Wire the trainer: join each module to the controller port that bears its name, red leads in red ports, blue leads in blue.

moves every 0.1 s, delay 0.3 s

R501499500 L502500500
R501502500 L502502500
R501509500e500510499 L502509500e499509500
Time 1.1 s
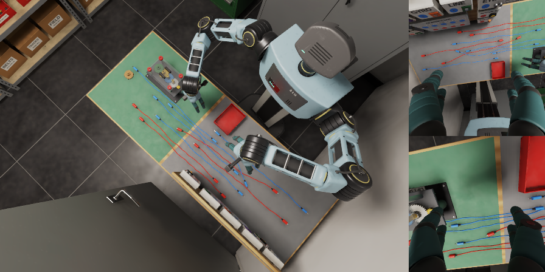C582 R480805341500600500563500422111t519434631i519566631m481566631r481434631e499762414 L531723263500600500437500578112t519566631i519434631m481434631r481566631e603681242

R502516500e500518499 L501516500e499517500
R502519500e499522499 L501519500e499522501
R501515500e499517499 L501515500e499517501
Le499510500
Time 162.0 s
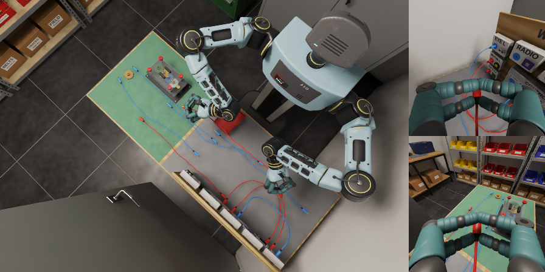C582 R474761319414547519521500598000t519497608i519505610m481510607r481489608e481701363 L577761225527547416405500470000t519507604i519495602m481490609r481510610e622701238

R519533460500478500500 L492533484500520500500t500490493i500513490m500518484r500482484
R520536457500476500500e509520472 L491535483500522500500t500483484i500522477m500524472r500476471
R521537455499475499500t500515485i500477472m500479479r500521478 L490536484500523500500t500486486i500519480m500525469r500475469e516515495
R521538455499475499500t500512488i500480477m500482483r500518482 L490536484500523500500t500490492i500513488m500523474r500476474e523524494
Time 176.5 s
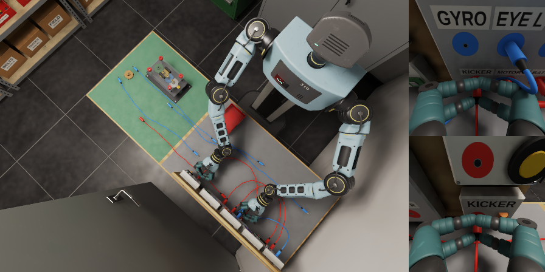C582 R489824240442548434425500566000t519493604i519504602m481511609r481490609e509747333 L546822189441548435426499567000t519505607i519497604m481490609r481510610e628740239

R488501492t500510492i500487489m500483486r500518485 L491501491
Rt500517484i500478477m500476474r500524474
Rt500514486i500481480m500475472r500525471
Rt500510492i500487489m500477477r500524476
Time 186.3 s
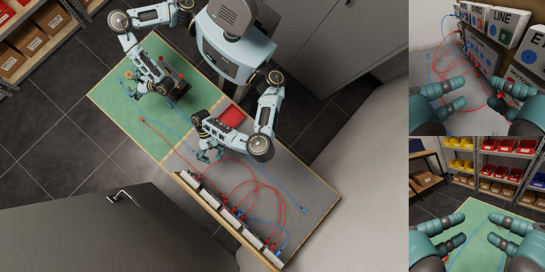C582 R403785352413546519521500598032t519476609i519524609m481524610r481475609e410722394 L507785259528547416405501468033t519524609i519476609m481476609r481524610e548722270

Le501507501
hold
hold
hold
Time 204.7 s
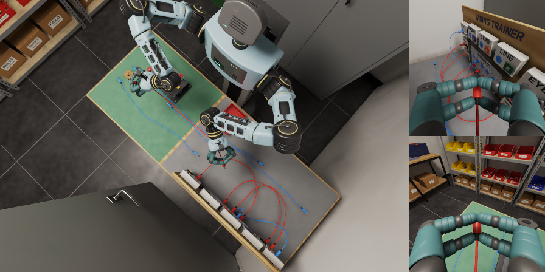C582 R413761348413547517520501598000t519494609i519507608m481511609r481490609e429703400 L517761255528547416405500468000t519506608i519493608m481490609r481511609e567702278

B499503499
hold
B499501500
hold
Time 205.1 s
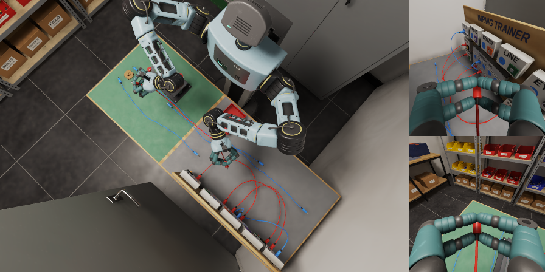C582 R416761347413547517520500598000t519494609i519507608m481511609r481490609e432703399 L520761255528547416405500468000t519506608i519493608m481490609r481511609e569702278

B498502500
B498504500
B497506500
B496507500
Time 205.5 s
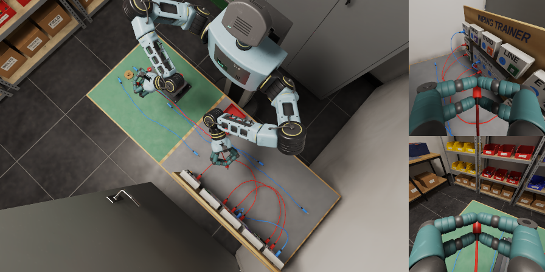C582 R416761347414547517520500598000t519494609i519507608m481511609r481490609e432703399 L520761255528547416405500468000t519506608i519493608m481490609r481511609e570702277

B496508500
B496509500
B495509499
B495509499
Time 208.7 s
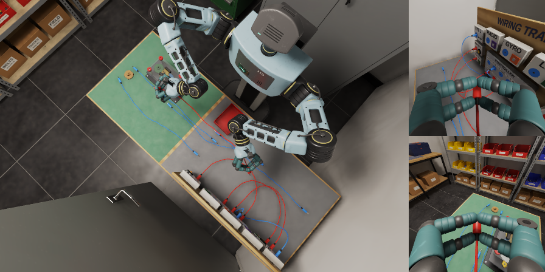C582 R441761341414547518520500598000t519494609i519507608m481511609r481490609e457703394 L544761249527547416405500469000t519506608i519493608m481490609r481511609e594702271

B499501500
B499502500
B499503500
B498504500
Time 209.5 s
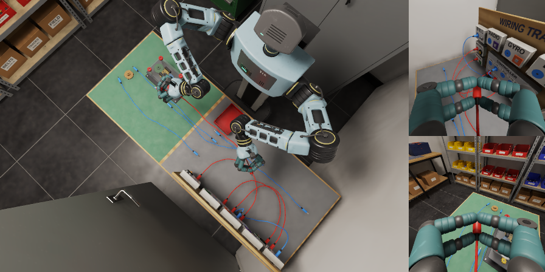C582 R443761341414547518520500598000t519494609i519507608m481511609r481490609e460703393 L547761248527547416405500469000t519506608i519493608m481490609r481511609e597702271

B496508500
B495509500
B495509500
B495509500
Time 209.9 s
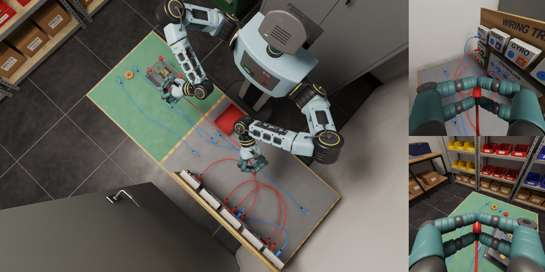C582 R447761340414547518521501598000t519494609i519507608m481511609r481490609e463703392 L550761247527547416405500469000t519506608i519493608m481490609r481511609e600702270

B495509500
B496508500
B497507500
B497506499
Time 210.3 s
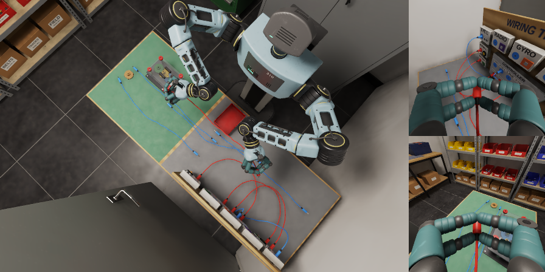C582 R451761339414547518521500598000t519494609i519507608m481511609r481490609e468703391 L555761246527547416405500469000t519506608i519493608m481490609r481511609e604702269

B497504499
B498503500
hold
B499503500
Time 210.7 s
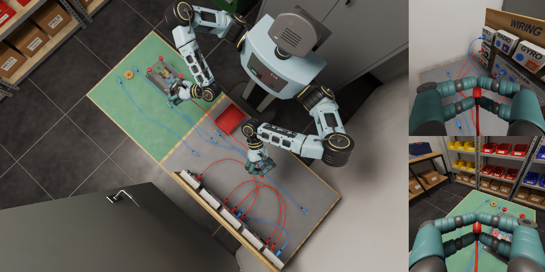C582 R454761338414547518521500598000t519494609i519507608m481511609r481490609e471703390 L558761245527547416405500469000t519506608i519493608m481490609r481511609e608702268

B495510500
B491517499
B491515499
hold
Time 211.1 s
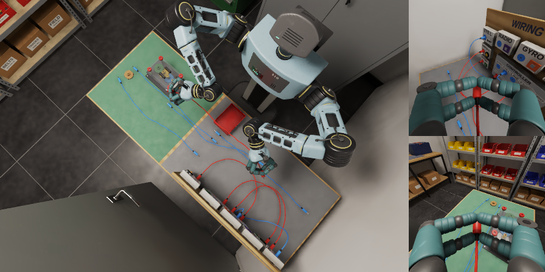C582 R455761338414547518521501598000t519494609i519507608m481511609r481490609e472703390 L559761245527547416405500469000t519506608i519493608m481490609r481511609e609702267

hold
hold
hold
hold
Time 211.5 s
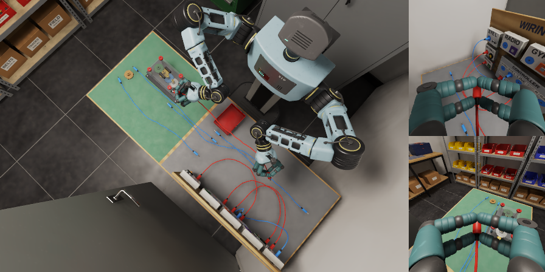C582 R464760336413546518521501598000t519494609i519507608m481511609r481490609e478703389 L567761243527548416405499469000t519506608i519493608m481490609r481511609e615702266

hold
hold
hold
hold
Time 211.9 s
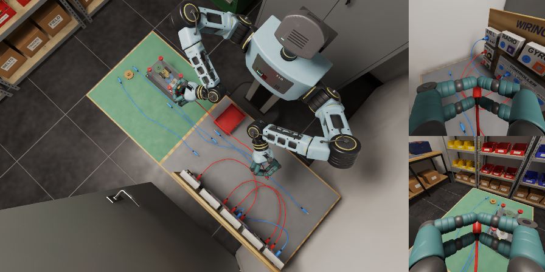C582 R460762337414547518521500598000t519494609i519507608m481511609r481490609e478703389 L563761244527547416405500469000t519506608i519493608m481490609r481511609e614702266

hold
hold
hold
hold
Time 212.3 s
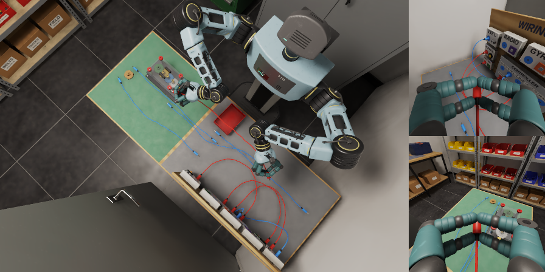C582 R461761337414547518521501598000t519494609i519507608m481511609r481490609e478703389 L565761244527547416405500469000t519506608i519493608m481490609r481511609e615702266

hold
hold
hold
hold
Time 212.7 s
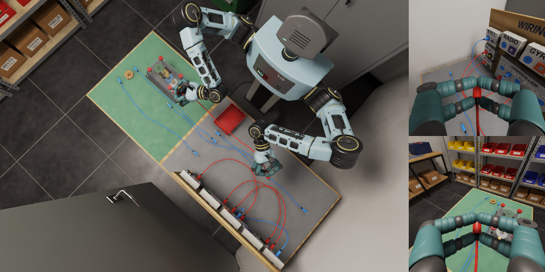C582 R461761337414547518521500598000t519494609i519507608m481511609r481490609e478703389 L565761244527547416405500469000t519506608i519493608m481490609r481511609e615702266

hold
R505502493500497500500 L497504500500503500500
R509506483500493500500 L493510498500507500500
R515510470500489500500 L487519496500511500500
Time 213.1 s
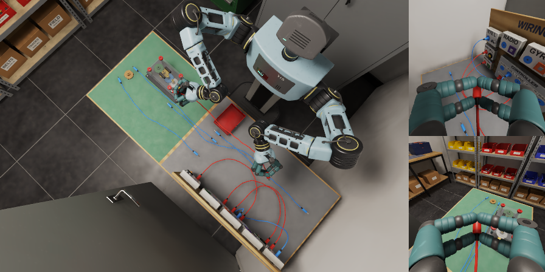C582 R461761337414547518521500598000t519494609i519507608m481511609r481490609e478703389 L565761244527547416405500469000t519506608i519493608m481490609r481511609e615702266

R520514460500485500500 L483525494500515500500
R523516453500482500500 L479529493500518500500
R526518450500480500500 L478531494500520500500
R527518448500479500500 L477532494500521500500
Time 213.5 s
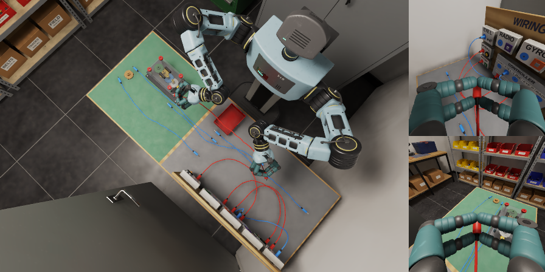C582 R463763332413547513515500599000t519494609i519507608m481511609r481490609e479703385 L562764243522547415403500475000t519506608i519493608m481490609r481511609e614703265

R527518448499479500500 L476532495500521500500e500523487
R527518447499479500500 L476533495500521501500e505532483
R528518447499479500500 L476533494500521501500e510538481
R528518447500478500500 L476533494500521501500e512540482
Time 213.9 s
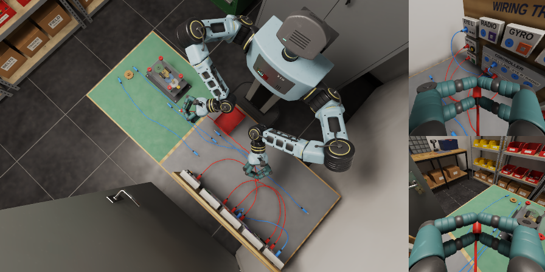C582 R471769315412547494494500600000t519494609i519507608m481511609r481490609e482706373 L554775240504547412400500496000t519506608i519493608m481490609r481511609e611707263

R528518447500478499500 L476532494500522500500e513538485
R528518448500478499500 L476532495500522500500e509531490
R528518448499478499500 L477532495500521500500e507524493
R527518448499478500500 L476532495500521501500e508525494
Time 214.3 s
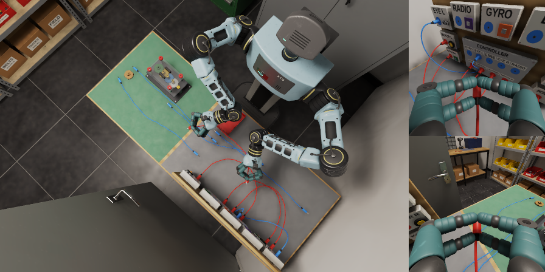C582 R481775296415547474470500595000t519494609i519507608m481511609r481490609e487710362 L545786238482547414402500520000t519506608i519493608m481490609r481511609e613719258

R527518448499479500500 L476532495500521501500e506525495
R526519449499479500500 L476533495500521501500e504523496
R524520451499480500500 L477533494500520500500
R516523456499483500500 L478535491500517500500
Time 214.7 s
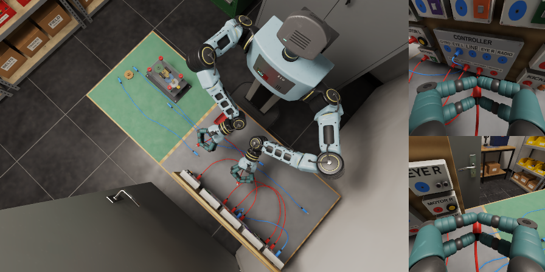C582 R490782277425547454448500585000t519494609i519507608m481511609r481490609e492715353 L536798236462547420410500543000t519506608i519493608m481490609r481511609e615728255

R508527461500487500500 L477535489500513500500e490526499
R497529468500491500500 L478534486500508500500e488529499
R489528474 L480531483
R486522481 L484523484
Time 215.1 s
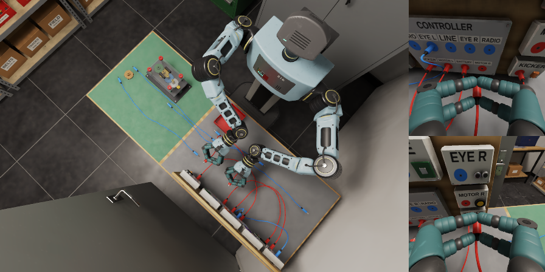C582 R499789259436547439431500572000t519494609i519507608m481511609r481490609e497722347 L528809233446547431421500562000t519506608i519493608m481490609r481511609e615735254

R487514487 L487515487
R490507492 L491507492
R493503496 L494502495
hold
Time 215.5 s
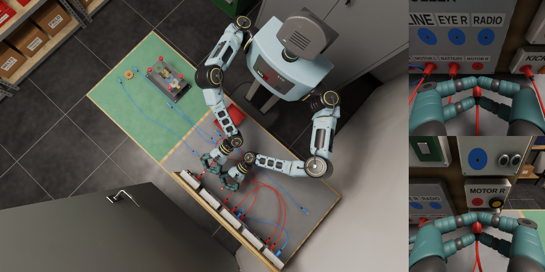C582 R497798249441547435426499567000t519494609i519507608m481511609r481490609e500731342 L521820227441547435426500567000t519506608i519493608m481490609r481511609e610744254

hold
hold
hold
hold
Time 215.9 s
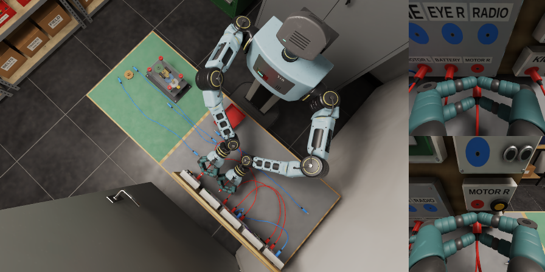C582 R494801246441547434425500567000t519494609i519507608m481511609r481490609e500733342 L518822225441547435426500567000t519506608i519493608m481490609r481511609e608746254

hold
R499499502 L499498502
hold
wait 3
R496498498 L496499497500501500500
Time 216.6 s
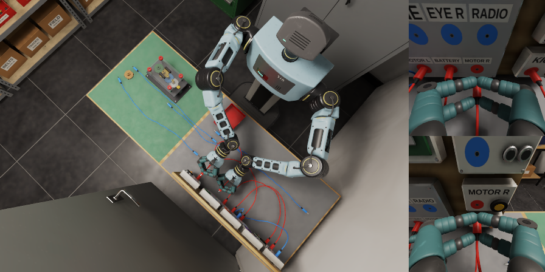C582 R494801246441547434425500566000t519494609i519507608m481511609r481490609e500733342 L518822225441547435426500567000t519506608i519493608m481490609r481511609e608745254

R492498495 L493499494
R490498492500500499500 L490499491
R490499492 L490500492
R492499493 L492499493
R494499495 L493499494
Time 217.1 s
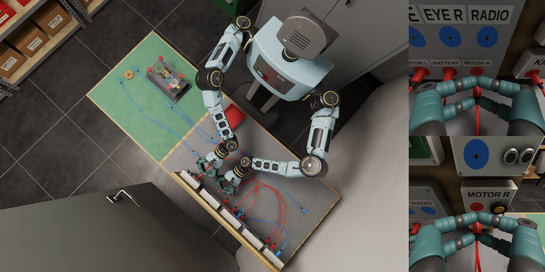C582 R492800245441547434425500567000t519494609i519507608m481511609r481490609e500734342 L516822223440547435426500568000t519506608i519493608m481490609r481511609e607746255

R494499495500500500500 L494499495
R494499495 L495499494
R493499495 L494499494
R491499494 L493499492
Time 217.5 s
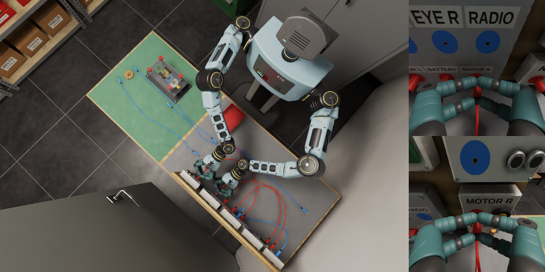C582 R490800242442548434425500567000t519494609i519507608m481511609r481490609e501735341 L513822220440547435426500568000t519506608i519493608m481490609r481511609e605746255

R488501493 L491500490
R486502491 L489501488
R485502490 L488502487
R485502490 L488502486
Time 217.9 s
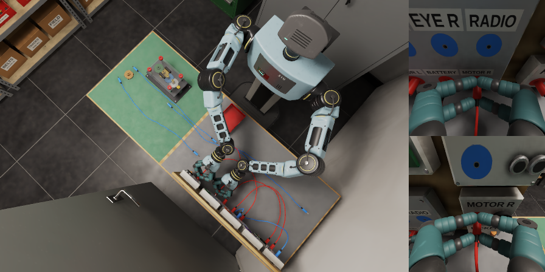C582 R489800241442548434425500566000t519494609i519507608m481510607r481489608e501737341 L513822219440547435427500568000t519506608i519493608m481490608r481511608e604746255

R485504490
hold
Rt500502499i500496498m500497502r500506500 L488502487500499500500
Rm500497502
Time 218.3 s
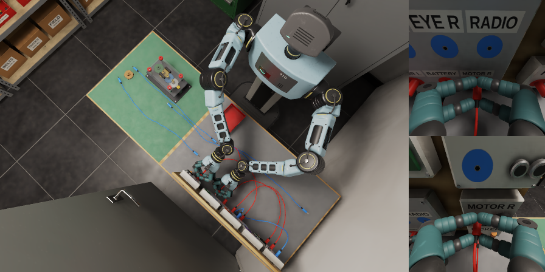C582 R489799240442548434425500566000t519494609i519507608m481510606r481488607e502738340 L513822219440548436427500568000t519506608i519493608m481489606r481511606e602747256

hold
R484504491
hold
hold
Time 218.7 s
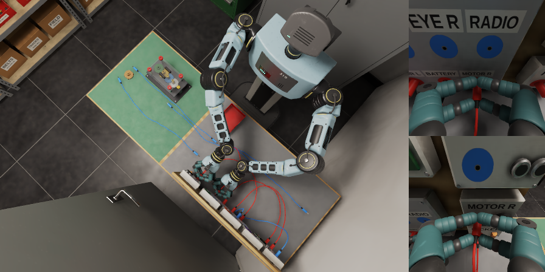C582 R489799240442548434425500566000t519494609i519506608m481510605r481488606e502739340 L513822219440549436427499568000t519506608i519493608m481489605r481511605e602747256

R489504496 L493502493
R494504502 L498502498
R500504508 L504502505
R506502513 L509501510
R511499516m500496499 L513499515
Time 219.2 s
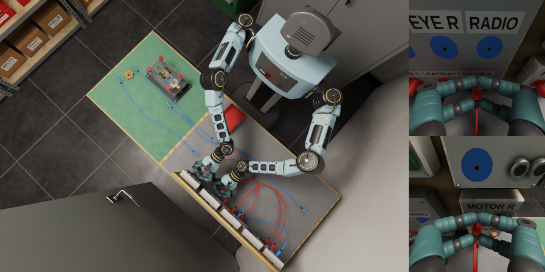C582 R489800240442548434425500566000t519494609i519506608m481510606r481488607e502739340 L513822219441548436426500568000t519506608i519493608m481489606r481511605e601747256

R515497518t500501499i500499499m500497498r500502499 L515497518
R514495517 L514496517
R510497512t500500499 L509497511
L504499505
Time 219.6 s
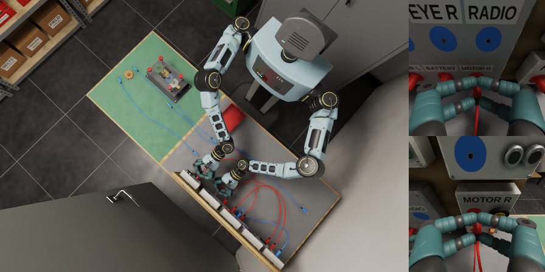C582 R490801243442548434425500566000t519494609i519506608m481511609r481490609e499735342 L514823221441548436426500568000t519506608i519493608m481490609r481511609e605746255

hold
L500500501
Rt500502500i500498499
hold
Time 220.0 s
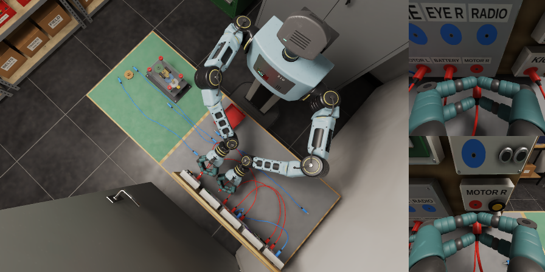C582 R494800247442548434425500566000t519493608i519507608m481511609r481490609e499733343 L518822225441548435426500568000t519506608i519493608m481490609r481511609e608746254

hold
Rt500501499
hold
R499499500501500499500i500499499 L499500500501500499500
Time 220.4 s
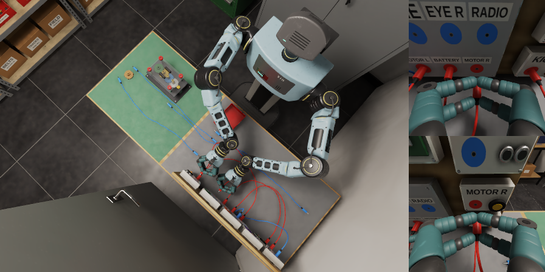C582 R494800247442548434425500566000t519494609i519507609m481511609r481490609e499733343 L518822225441548435426500568000t519506608i519493608m481490609r481511609e608746254

R497499498502501498500 L497500498503500497500
R496499495504502496500 L495500495506500494500
R495500493506502495500 L493500494508500493500
R495500492506502495500 L492500493508500493500
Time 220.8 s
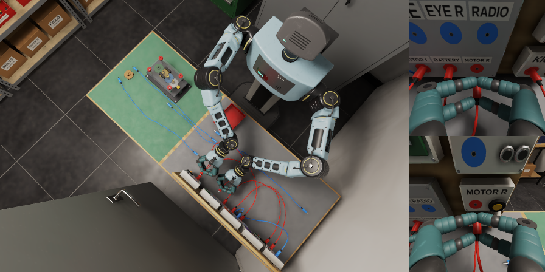C582 R493800247442549435425500567000t519494609i519507609m481511609r481490609e499733343 L518823224441549436426500567000t519506608i519493608m481490609r481511609e608745254

R494500493504501496500i500498499 L492500494506500495500
R495500494 L494499495503500496500
R496499496 L496499497
R497499499500500499500 L497499499
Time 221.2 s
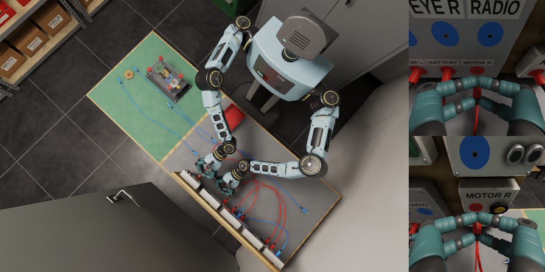C582 R492801244443556440427499568000t519494609i519507609m481511609r481490609e500735342 L516823222445558440426499567000t519506608i519493608m481490609r481511609e605742255

R499499500
hold
hold
hold
